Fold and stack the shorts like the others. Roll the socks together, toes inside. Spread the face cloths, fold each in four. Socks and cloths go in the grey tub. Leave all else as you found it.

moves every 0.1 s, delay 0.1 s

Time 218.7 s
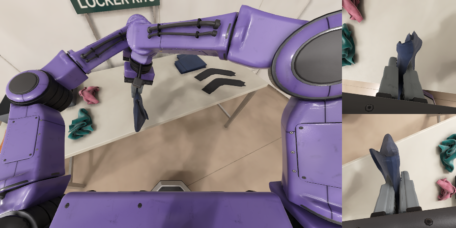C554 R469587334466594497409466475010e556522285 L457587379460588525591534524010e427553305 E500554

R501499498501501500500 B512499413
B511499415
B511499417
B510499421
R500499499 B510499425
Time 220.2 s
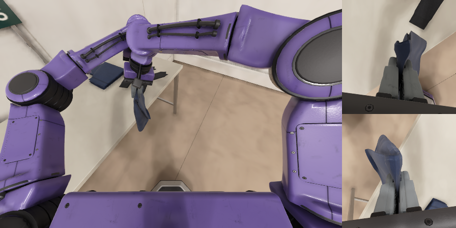C554 R468587334466594498409466475010e554522286 L456587379460588525591534524010e424553303 E500554

B518500501
B526500501
B533500501
B541500501
B548500501
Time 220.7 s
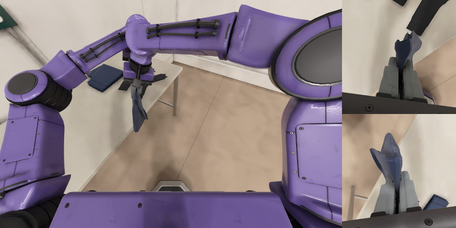C554 R468587334466594498409466475010e554522288 L456587379460588525591534524010e423553305 E500554

B554500501
B559500501
B564500500
B568500500
B572500500
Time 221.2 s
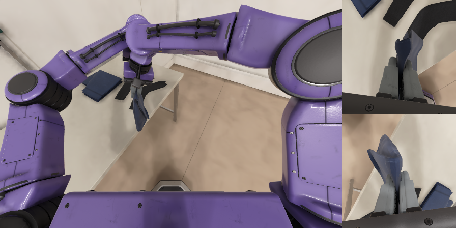C554 R468587334466594498409466475010e554522290 L456587379460588525591534524010e424553306 E500554

R500500500 B574500500
B575500500
B575500500
B575500500
L500499499500500500500 B574500499
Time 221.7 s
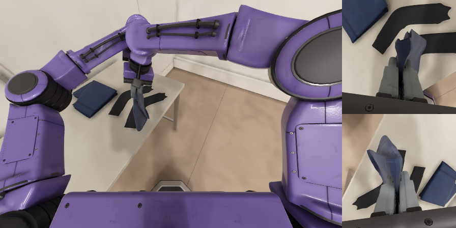C554 R468587334466594498409466475010e554522290 L456587379460588525591534524010e424553306 E500554

B572500499
B569500500
B565500500
B560500500
B555500500
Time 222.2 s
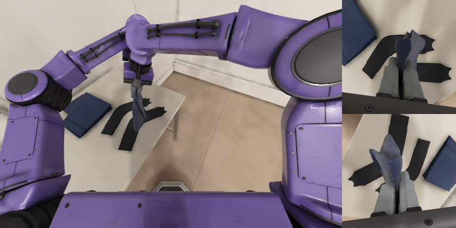C554 R468587334466594498409466475010e554522285 L456588378460588524591534524010e424553302 E500554

B549500500
B542500500
B535500500
B528500500
B520500500
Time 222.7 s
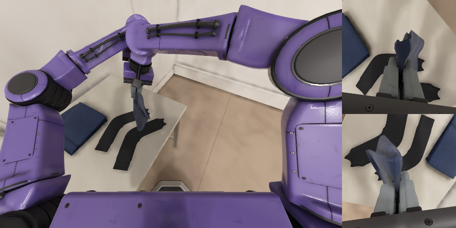C554 R468587334466594498409466475010e554522286 L456588378460588524591534524010e424553303 E500554

B511500500
B505500501
B505500507
B510500519
B517500533
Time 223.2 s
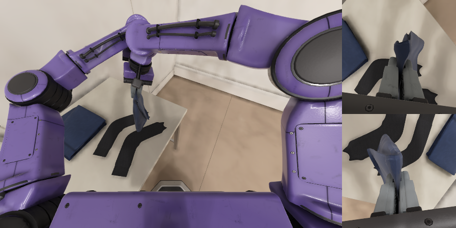C554 R468587334465594498409466475010e553522288 L456587379460588525591534524010e423553303 E500554

R498501503499500500500 B524501545
L496503504 B530501555
B535502564
R498500499 B538502572
L498499498 B541503578
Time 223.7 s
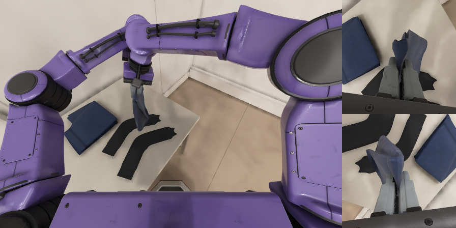C554 R468587334465594497409466475010e551522289 L455587379460588524591534524010e421553302 E500554

B544503581
L498500500500499500500 B546504584
L499500501 B545504584
B544504582
B542503576
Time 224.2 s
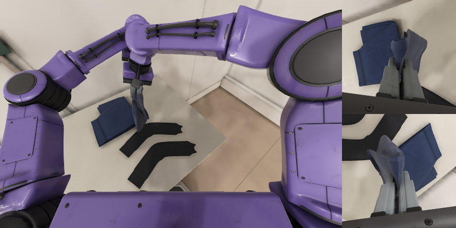C554 R468587334465594497409466476010e551522289 L455588378460589524591534525010e421553301 E500554

B540503571
B535502564
L501499499 B531502556
B525502545
B519501535
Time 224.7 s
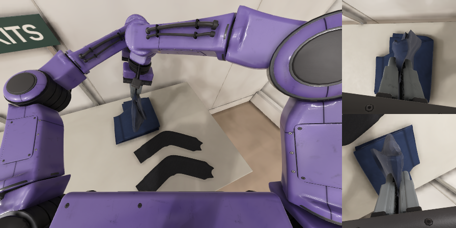C554 R468587334466594497409466476010e552522287 L455588378460589524591534525010e422553302 E500554

R502498498 L502498498 B512501521
B506501510
R504498498 L504498498501501501500
L503498499
hold
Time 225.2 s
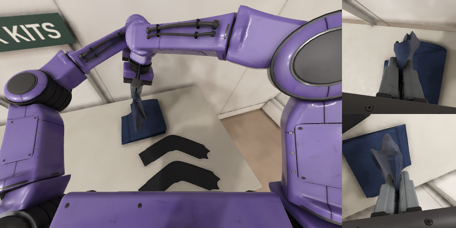C554 R468587334465594497409466476010e554522286 L456587378460588525591534524010e424553302 E500554

hold
hold
L500500500 B500500500
hold
hold
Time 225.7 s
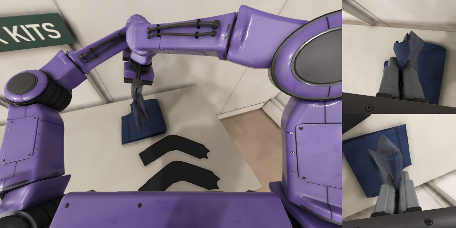C554 R468587334466594498409466476010e554522286 L456587379460588525591534524010e424553302 E500554

E500504
E500515
E500525
E500524
hold
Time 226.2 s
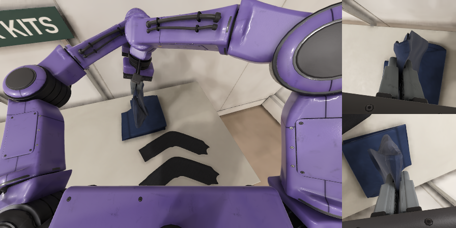C557 R468586335465594498409466476010e554521287 L456586379460588525591534524010e424552303 E500558

hold
hold
hold
hold
hold
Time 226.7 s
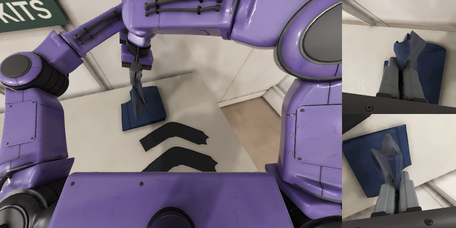C560 R468585336465594498409466476010e554520287 L456586380460588525591534524010e424551304 E500560

hold
hold
hold
hold
hold
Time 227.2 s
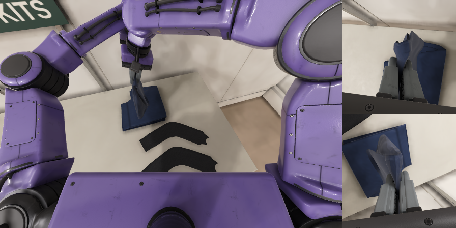C560 R468585336465594498409466476010e554520287 L456586380460588525591534524010e424551304 E500560

hold
hold
hold
hold
hold
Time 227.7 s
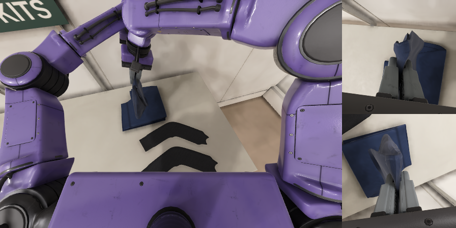C560 R468585336465594498409466476010e554520287 L456586380460588525591534524010e424551304 E500560

hold
hold
hold
hold
hold
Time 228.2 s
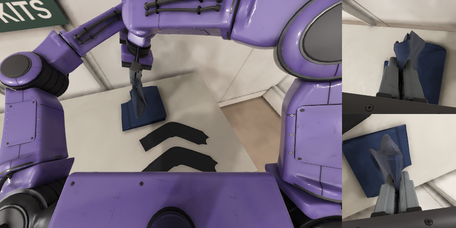C560 R468585336465594498409466476010e554520287 L456586380460588525591534524010e424551304 E500560

hold
hold
hold
hold
R499500499 L499499499
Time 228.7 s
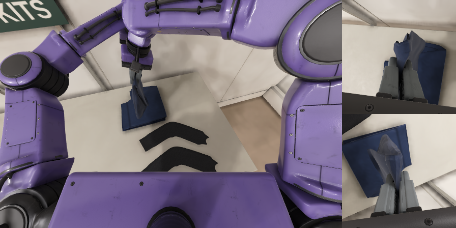C560 R468585336465594498409466476010e554520287 L456586380460588525591534524010e424551304 E500560

R494500499500500501500 L493500498500500501500
R487501498500499502500 L486500497499499502500
R480502497499499503500 L478502497499499503500
R474503496499499503500 L473503496499499503500
R471504495500499503500 L470505495499499503500
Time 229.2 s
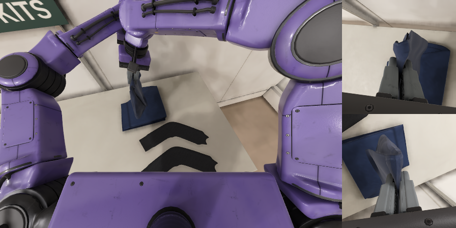C560 R463586335463593496410464476010e550522288 L450586379458587524590537524010e420551303 E500560

R469505495500499504500 L468505494499498503500e479505493
R469507494500499504500 L468506494499498503500
R471508494499499504500 L470507494499498503500
R474509494500499504500 L473509494499499503500
R477511495500499504500e490515507 L476511494499499504500
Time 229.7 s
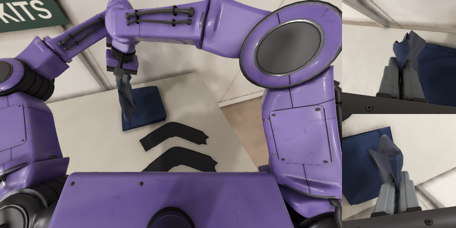C560 R452589333460591495412460475010e542527290 L439589377454586522588540525010e412553299 E500560

R480516495500499504500e494517510 L479516494499499504500
R483521495499499504500 L482521495499499504500
R486523496499500504500 L486524496499500504500
R489522496499500504500 L489523497499500504500
R493515497 L493515497
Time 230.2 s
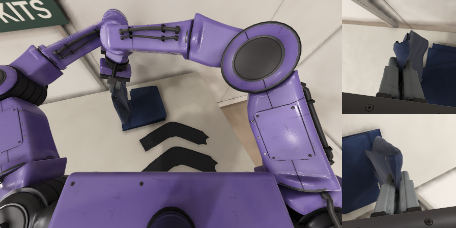C560 R444596331455589494414455475010e540533293 L431596375450584521586545525010e407556297 E500560

L497507498
R500501499500500501500
R501499499500500501500
hold
hold
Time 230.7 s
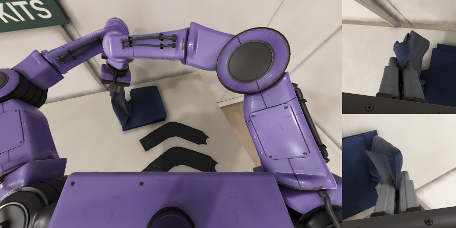C560 R443599331453588494415453475010e540534293 L429599375448583520585547525010e406557297 E500560

R500500500
hold
hold
hold
hold
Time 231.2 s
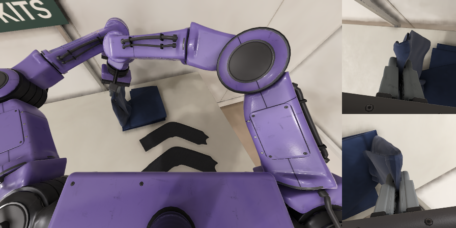C560 R443600331453588494415453475010e540534293 L429599375448583520585547525010e406557297 E500560

hold
hold
hold
hold
hold
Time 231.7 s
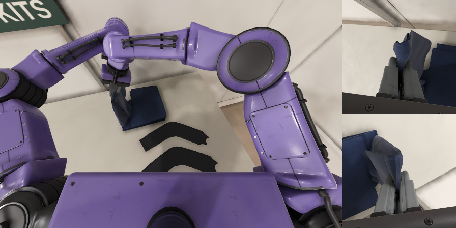C560 R443600331453588494415453475010e540534293 L429599375448583520585547525010e406557297 E500560

hold
hold
hold
hold
hold
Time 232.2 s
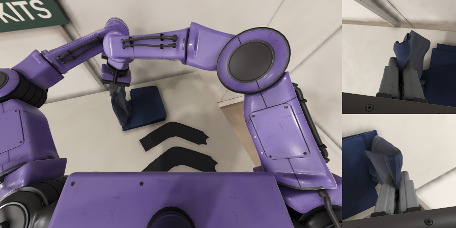C560 R443600331453588494415453475010e540534293 L429599375448583520585547525010e406557297 E500560

hold
hold
hold
hold
R492499495499499503500 L492500495499499503500
R484499491499499505500 L484500491499499505500e491503495
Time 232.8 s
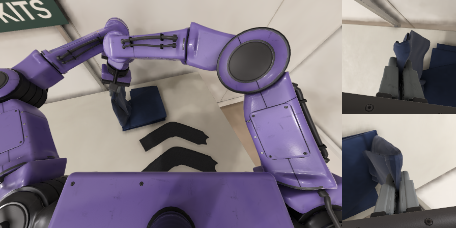C560 R442600331453588494415453475010e540534293 L429599375448583520585547525010e406557297 E500560

R481501490499499506500 L481501490499500506500e489504494
R484503492499500506500 L484503492499500505500e491505495
R494511496 L494511496499500504500e499503500
R505519500 L504519500e504507504
R513524504 L513524503
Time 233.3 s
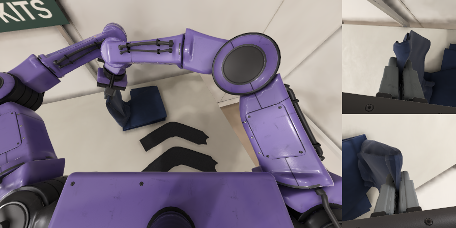C560 R438603328448585492419447476010e539536295 L424602372443580519581553524010e404559296 E500560

R517525505 L517525505
R519522505 L519522505
R520520505 L520520505
R522517505 L522517505
R522515505 L522515506
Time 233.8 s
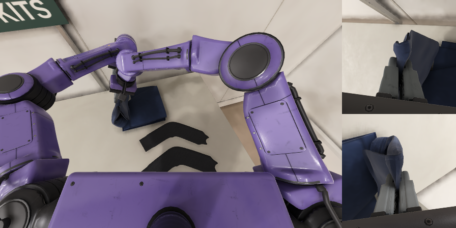C560 R445612330447585492419447476010e544537298 L432612374442580519581553524010e409562300 E500560

R520512505 L520512506
R516509504 L516509505
R510505502 L510505503
R505502501
hold
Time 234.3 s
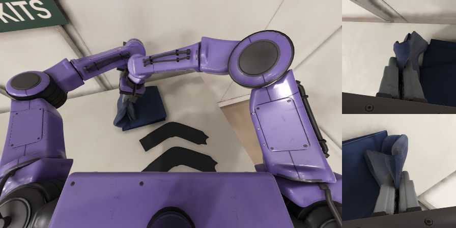C560 R451616332447585492419447476010e548538299 L437616376442580519581553524010e414563303 E500560

hold
hold
hold
hold
hold
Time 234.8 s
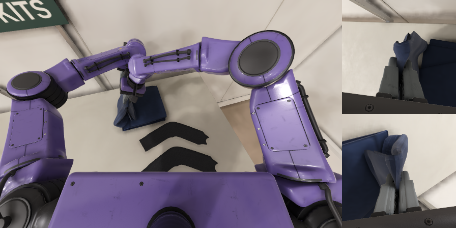C560 R451616332447585492419447476010e548538299 L437616376442580519581553524010e414563303 E500560

hold
hold
hold
hold
hold
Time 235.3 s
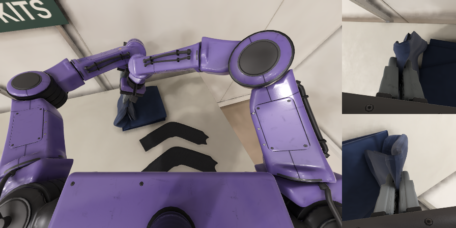C560 R451616332447585492419447476010e548538299 L437616376442580519581553524010e414563303 E500560

R504502500 L504502500
R508505502 L508505502e506506503
R513509503500500500500 L513509503500500500500
R517511505 L517511505
R519514506 L520514506
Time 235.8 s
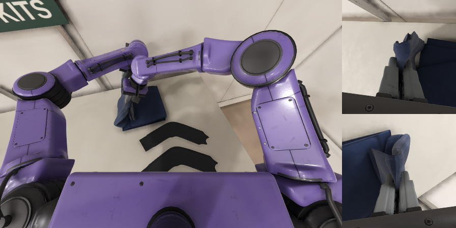C560 R454618333447585492419447476010e551538300 L441618377443580519581553524010e417565304 E500560

R521516506500500499500 L521515506500500499500
R523517506 L522517506
R524518506 L523518506501500499500
R524518507 L524519506e522514507
R524519506 L525519507
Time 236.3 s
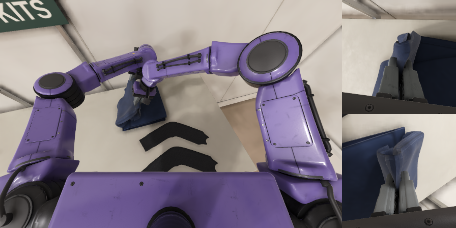C560 R463625336448585492418448476010e556540302 L450625380443580519582552525010e425569307 E500560

R523519507501500499500e516509506 L524519507
R523520506e514509506 L523519506501500499500
R523519506501500498500e513509505 L522519506501501498500
R523520506e511507504 L522520506
R523521506501500498500e510508504 L523521506501501498500
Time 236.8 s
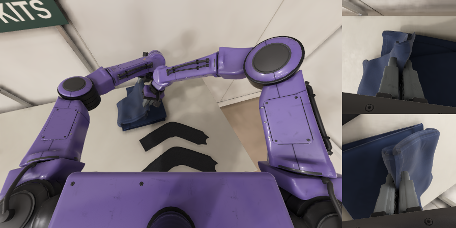C560 R472633338450586493417450475010e562543305 L459633382445581519583551524010e435574309 E500560

R523522506501500498500 L523522506501500498500
R523522506501500498500 L523522506501500498500
R522522506500499498500 L522522506501500498500
R521522506500500497500 L521522506501500497500
R520522506501500497500 L520522506501500497500
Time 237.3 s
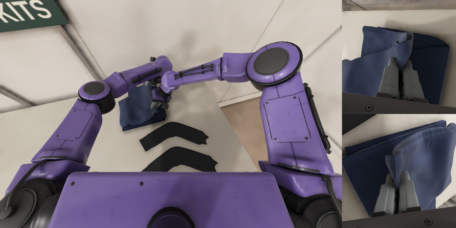C560 R482643341453588493416452475010e566547306 L469643385447583520584548525010e447580309 E500560

R520524506501500496500 L520524506502500496500
R520524506502500496500 L519524505502500496500
R517522505502500495500 L517522505502500495500
R514519504502500495500 L514518504502500495500
R508512502 L509512503
